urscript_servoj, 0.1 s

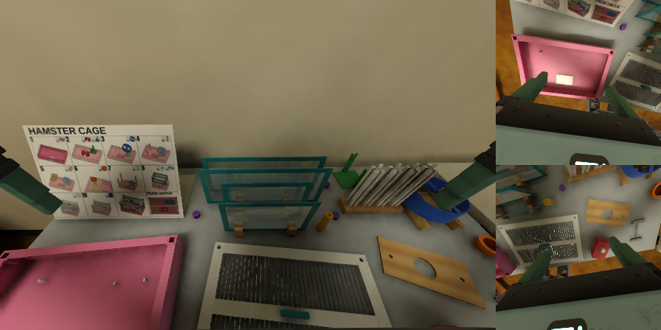R joints 144 74 -77 129 120 -113 62, 331 -331 1085, 0 0 -100, 0 -100 0, 110. L joints 143 73 -77 129 120 -113 62, 330 329 1081, -2 1 -100, -1 -100 -1, 110. Torso joints 372. Base. Head 0 45. Camera 208 -1 1276, 71 -1 -71, -1 -100 0
servoj([2.5188, 1.2841, -1.3500, 2.2433, 2.0976, -1.9740, 1.0780]) # right
rq_move(0) # right
servoj([2.5026, 1.2741, -1.3459, 2.2485, 2.0960, -1.9767, 1.0891]) # left
rq_move(0) # left
set_torso([0.372])
set_base([0.000, 0.000, 0.0000])
set_head([-0.0078, 0.7883])

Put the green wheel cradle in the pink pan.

set_head([-0.0014, 0.7872])
